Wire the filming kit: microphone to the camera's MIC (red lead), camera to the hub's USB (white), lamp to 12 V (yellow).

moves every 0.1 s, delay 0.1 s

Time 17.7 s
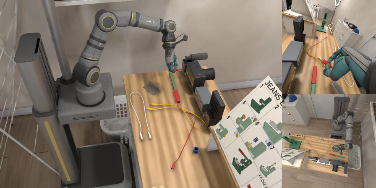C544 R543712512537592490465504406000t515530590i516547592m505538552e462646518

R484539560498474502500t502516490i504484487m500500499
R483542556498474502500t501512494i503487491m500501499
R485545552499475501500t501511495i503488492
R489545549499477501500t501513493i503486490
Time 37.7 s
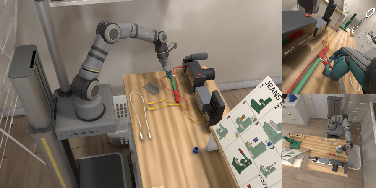C544 R540736526521597510511508401000t515529590i516546592m506538552e466656507

R519509504501498500500t503521487
R510503500
Rt502520488i505481482
Rt501516491i504483486m500501499
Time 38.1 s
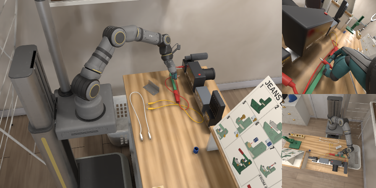C544 R547741530520597512517508402000t515529590i516546592m506538553e470662511

Rt501511495i503487490
Rt500508497i502489492
R501499499
R505499500
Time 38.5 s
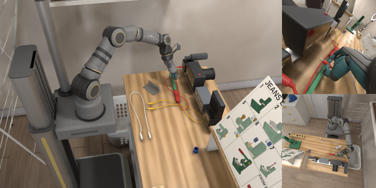C544 R547741530520597512517509402001t515529590i516546592m506539552e471662511

R510498500500500499500
R514498501
R515497501
R516498501
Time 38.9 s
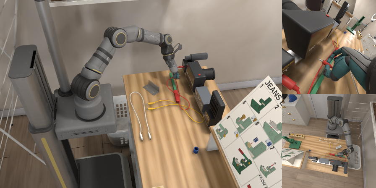C544 R550741531521597512517508402001t514529591i517546592m506539552e472664511

R515498501t502510496m500499501
R512499501
R507498500
R504499500
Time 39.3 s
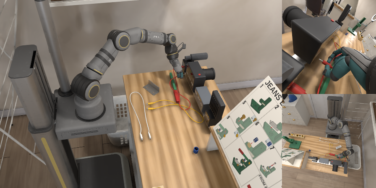C544 R555740531521597512517508402001t514529591i517546592m506538552e476668511

hold
hold
hold
R500500498
R500500497
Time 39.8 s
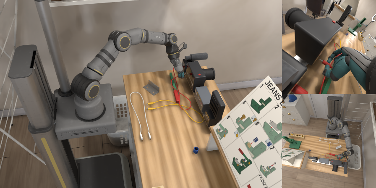C544 R556740532521597512517508402001t514529591i517546592m506538553e476669511

hold
hold
hold
R502499499
R504499499
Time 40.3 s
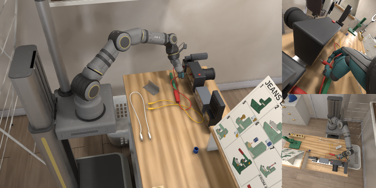C544 R556740531521597512517508402001t514528591i517546592m506538553e476668511

R504499499
R504499499
hold
R503499499501501500500
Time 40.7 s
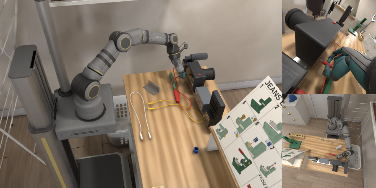C544 R557740531521597512517508402001t514528591i517546592m506538553e477669511

R503500500501503500500t504513494i502487490
R504500501501505501500t504515492i502485488
R505500502500505501500t505517490i503484486
R505500501i504484487
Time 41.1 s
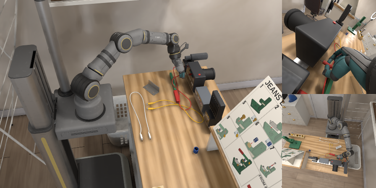C544 R558740532521597512513509401001t515528591i516546591m506538553e478671511

hold
Rt504519489i505482485
Rt504521487i505481483
Rt504522486i505480482
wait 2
R504500498
R505500498
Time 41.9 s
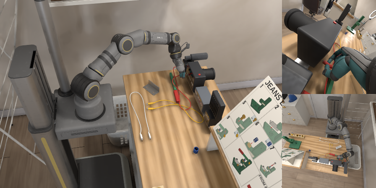C544 R558740532520597511512509401000t515529590i516546591m506538553e479673511

R507500498
R506500498
R507499498
R507499499
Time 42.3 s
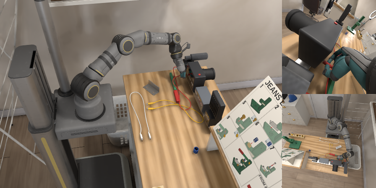C544 R559740532520597511512509401000t515529590i516546592m506538553e480674511

hold
hold
R505500498
hold
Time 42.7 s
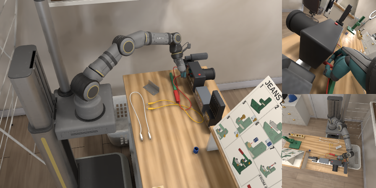C544 R560740532520597511512509401000t514529590i516546592m506538553e481675511

hold
hold
hold
R506500499
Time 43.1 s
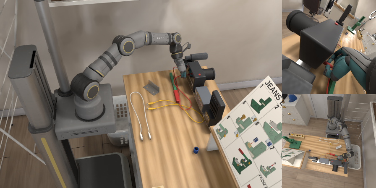C544 R560740532520597511512509401000t514529590i516546592m506538553e481675511

R507500499
R508500499
R508500499
hold
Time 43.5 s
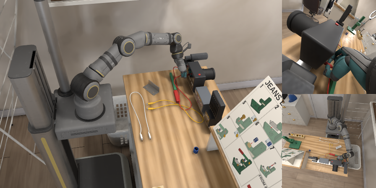C544 R560740532521597511512509401000t513529590i516546592m506538553e481676511

hold
hold
R502499498
R500499498t505517490i504483486
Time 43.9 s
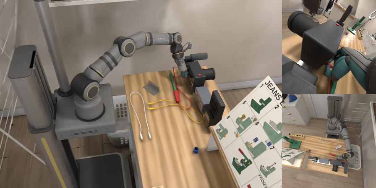C544 R561740532520597511512509401000t513529590i516546592m506538553e482676511

R499499498t502506497i501493496
Rt500499500i500501500
hold
Rt500498500i500502500
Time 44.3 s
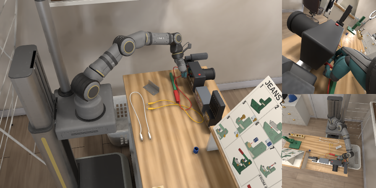C544 R560740532521597511512509401002t514528591i515547592m506538553e481675511

Rt500498500i500502500
Rt500495500i499507500m500500502
Rt500492500i499509500m500499505
Rt500496500i499506500m500498506
Rt501500500m500499506
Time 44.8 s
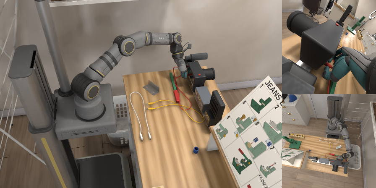C544 R561740532521597511512509401010t513522590i515554592m506537555e481675511

R500498499m500500505
R496489498
R489479497
R473471495
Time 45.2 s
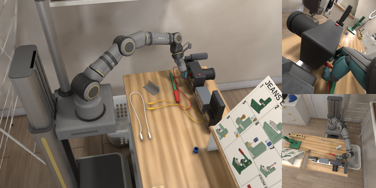C544 R560740532520597511512509401011t514522591i514556592m506536561e481674511

R458470493
R450472491
R452476491
R468485493
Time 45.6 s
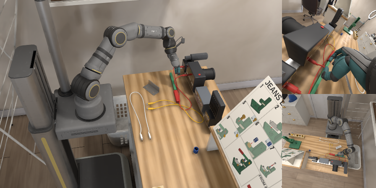C544 R548729530521597512512509401011t514522591i514556592m506536562e470660508

R484493496
hold
hold
hold
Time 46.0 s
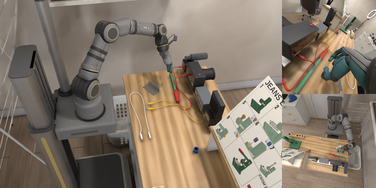C544 R540726528521597512512509401011t514522591i514556592m506536562e464653505

R494499494500507500500
R486499488499514499500
R477500481498523498500
R472500476498527497500
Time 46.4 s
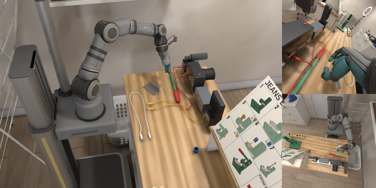C544 R537726526522597509502508400011t514522591i514556592m506536562e463653505

R469500473497531497500
R468499472497532498500
R468499473497532498500
R468500473497532498500
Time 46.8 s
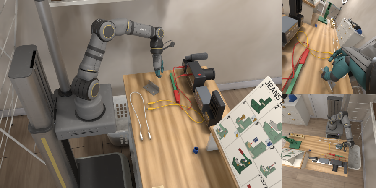C544 R526726516527596496465506406011t514522591i514556592m506536562e460650504

R469502473496532499500
R469504473495532500500e489501507
R471507474495532500500e482510522
R472510476496532500500e477518533
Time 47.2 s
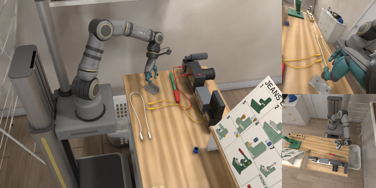C544 R515727506525595481432503426011t514522591i514556592m506536562e458648502

R475514478496531499500e481525536
R477518479496530500500e487529534
R481519482496526500500e493530530
R485518485497522500500e498528524
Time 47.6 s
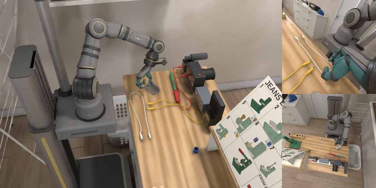C544 R505732498516594469410501457011t514522591i514556592m506536562e450656514

R489515489498517500500e500523518
R492512491499513501500e502519513
R495507494499508501500
hold
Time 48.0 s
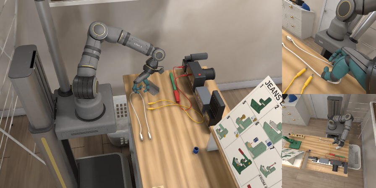C544 R501737494509593464403500477011t514522591i514556592m506536562e450664521

hold
hold
B500499500
B500492500
B501480500
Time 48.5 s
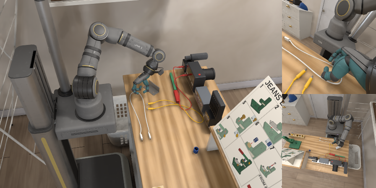C544 R500738494508593463402499478011t514522591i514556592m506536562e450666522

B501465500
B501452500
B501442500
B502436501
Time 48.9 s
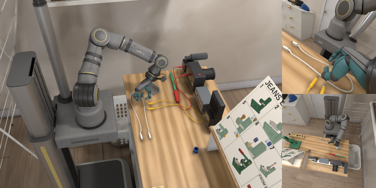C544 R503738479508593463402499478011t514522591i514556592m506536562e453666510

B502435501
B502438500
B502446500
B502456500
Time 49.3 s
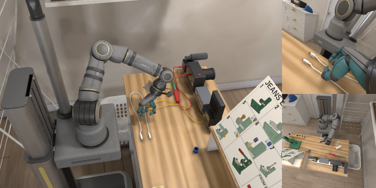C544 R509738454508593463402499478011t514522591i514556592m506536562e458666485

B501469500
B500484500
hold
hold
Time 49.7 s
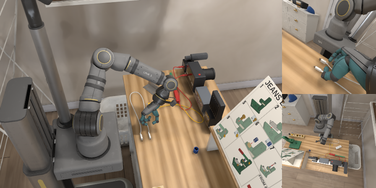C544 R511738443508593463402499478011t514522591i514556592m506536562e460666472

hold
hold
R499515492500499500500e499513508
R498529486501497500500e498526515
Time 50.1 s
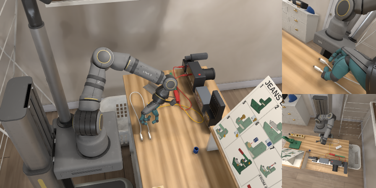C544 R511738444508593463402499478011t514522591i514556592m506536562e460666472

R498538484e499534518
R500534488501498499500e502527512
R500527492e504519507
R501520496e504511503
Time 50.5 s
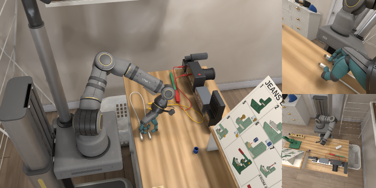C544 R510750439509593464403500475011t514522591i514556592m506536562e460675477

R500511497
hold
R500500499
hold
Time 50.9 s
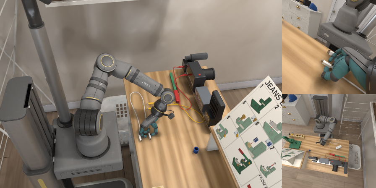C544 R510754438509593464403500475011t514522591i514556592m506536562e462678478

Rt500502500i500497500
Rt500505500i500495500
Ri501495500
Ri501494500
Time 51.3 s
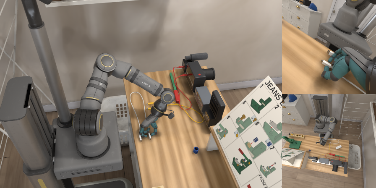C544 R510754439509593464403500475007t514525591i515553592m506536562e461678478

Ri501494500
Rt500502500i500494500
Rt500502500i500494499
Rt500503500
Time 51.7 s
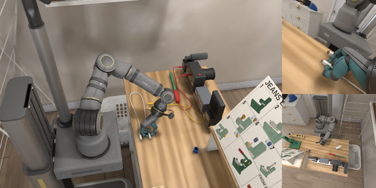C544 R510754439509593464403500475001t514528591i515546592m506536562e461678478

Rt501503498i501496497
Rt502513492i503488491m500500498
Rt503520486i505482484m500500497
Rt503522485i505480483
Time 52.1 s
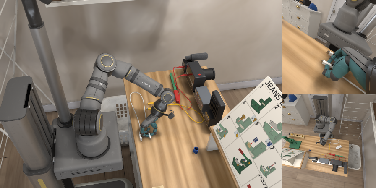C544 R510754439509593464403500475000t515529590i516544592m506536561e461678478

Rt503523484i505479482m500500497
hold
Rm500500497
Rt504523483i505478481
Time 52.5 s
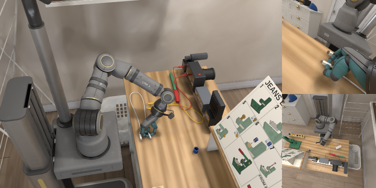C544 R510754439509593464403500475000t514530591i516544592m506536557e461678478

hold
Rm500500498
hold
R501500499e495514506
Rm500501498e492527510
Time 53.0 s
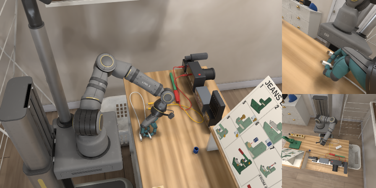C544 R510754439509593464403500475000t514529591i516544593m506537555e461678478

Re489538512
Re489541510
Re489545508
Re492545505
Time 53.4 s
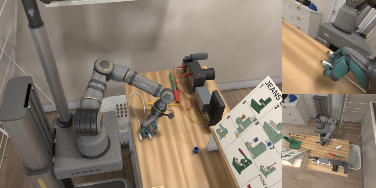C544 R510754439509593464403500475000t514529591i516544593m506537553e458689481

R501495500500499499500e492535502
R501480504501496496500
R502463508503491492500
R502453513505485486500
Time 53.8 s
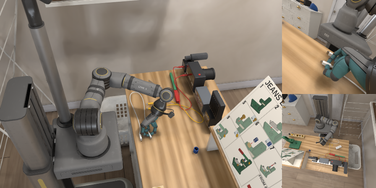C544 R511752439511593464404502474000t514529591i516544593m506538553e454701483

R504451516507481482500
R505454518509479480500
R507459519511478480500e458487493
R509466521512478480500e462490491
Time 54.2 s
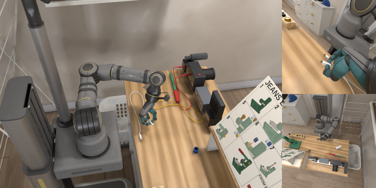C544 R512735445536590477413523456000t514530591i516544593m506538553e440693482

R511472524514478481500
R513479528515478482500
R515484531516478483500
R517491535517478484500
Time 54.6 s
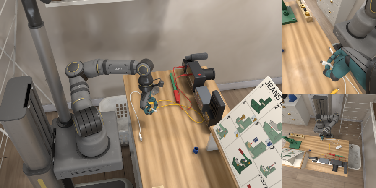C544 R516724455559581505437550441000t514530591i516544593m506538553e428689478

R518495538519478485500e487498494
R519499539520478487500e494503498
R521501540520478488500e500501500
R522503541521478490500e506492501
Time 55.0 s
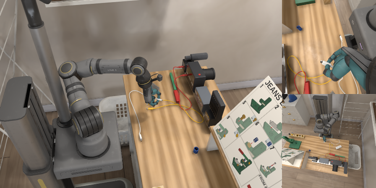C544 R523721470567564539464573441000t514530591i516544593m506538553e423688476

R522504541522478491500
R522505540523478493500
R521508539524478494500
R522512538524477496500e537481505
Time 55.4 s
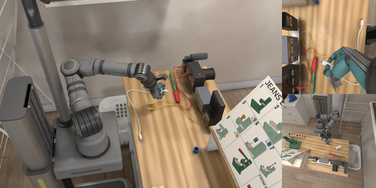C544 R530722486558542570488589456000t514530591i516544593m506538553e426683476

R522516537524477497500e547489507
R524523537524477499500e557498508
R529529534523479500500e566506506
R540530528518484501500e572515502
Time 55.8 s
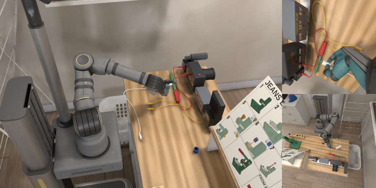C544 R536726501536517592500598482000t514530590i516544593m506538553e441679479

R547527520512490501500e567521498
R544520512506495501500t505522484i506478479e553519495
R533513506503498501500e535515495
R518506501
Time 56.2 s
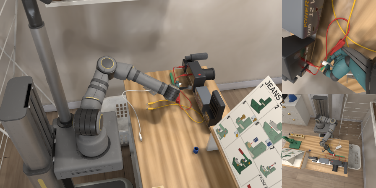C544 R551735510521501598501600499000t514530590i516544593m506538553e464684479

R507503499
hold
hold
R504502500499500502500
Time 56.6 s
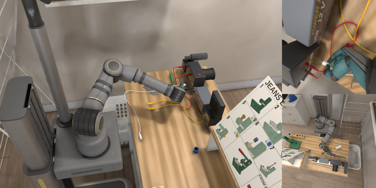C544 R555737511521500598500600500000t514530591i516544593m506538553e469686478

R508504500499500503500
R511505501498500505500
R511506501498499505500
R511505501498499505500
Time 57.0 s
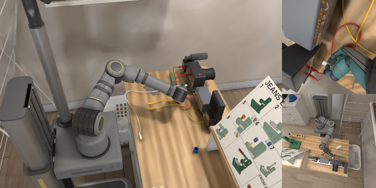C544 R558738511521503598496600498000t514530591i516544593m506538553e471687477

R510505500498499504500
R508503500499500503500
R506501500
R504500500500500501500
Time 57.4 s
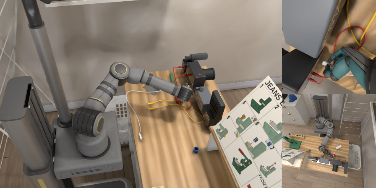C544 R561740512519506598491600496000t514530591i516544593m506538553e476689476

hold
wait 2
R500499500
R501498500
R502498500
